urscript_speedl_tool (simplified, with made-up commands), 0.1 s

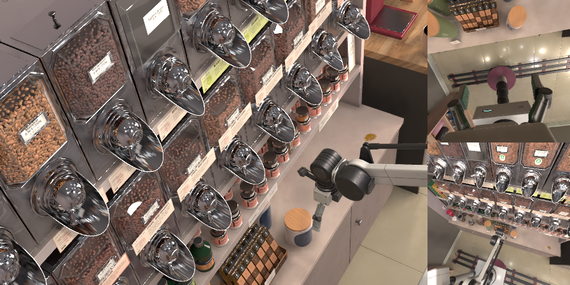R 123 1702 1173, -1 100 1, 56 0 83, 126. Base. Camera 2857, -11 74 66, 99 14 0

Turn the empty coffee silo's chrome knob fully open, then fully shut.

speedl(in_tool([0.057, -0.079, -0.202, 0.00, 0.44, -0.43]), a=5)
rq_move(0)
set_base([0.000, 0.000, 0.00])
